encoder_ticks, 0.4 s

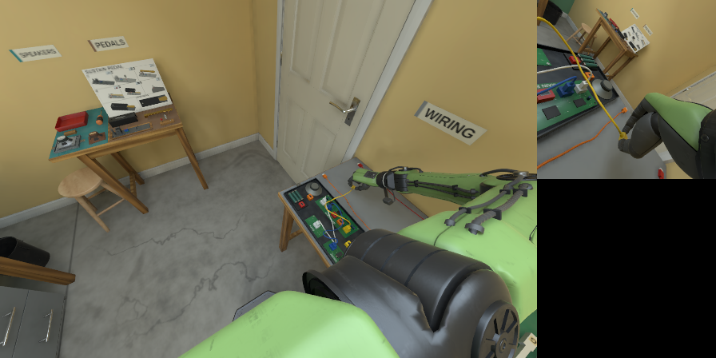R joints -45 79 72 21 58, 348 -600 72, 19 -17 -97, 93 33 13, 3, tips 15 34 124, 16 60 125, 7 45 62, -10 43 56. Torso joints 774. Base. Head -29 52. Camera 116 -37 721, 55 -30 -78, -48 -88 0
1538,2951,2873,2289,2703,3,15,34,124,16,60,125,7,45,62,-10,43,56,774,0,0,2048,1722,2634

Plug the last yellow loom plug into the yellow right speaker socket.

1412,3041,2800,2593,2958,0,18,57,115,20,36,115,7,45,62,-10,43,56,773,0,0,2048,1723,2634
